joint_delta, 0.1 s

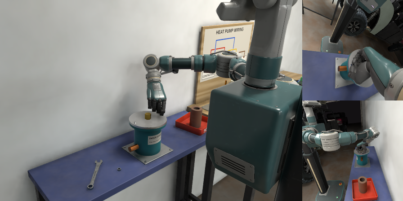R joints 92 38 -95 77 127 -99 -108, 505 -135 929, -1 0 -100, -85 53 1, 2, tips 18 34 106, 19 58 108, 7 44 71, -10 41 63, -21 39 57. Torso joints 639. Camera -198 606 1407, 66 -65 -38, -69 -72 2

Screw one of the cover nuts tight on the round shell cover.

R497531507525504551575498t501508496i502490495m500500497r500500498l501501497
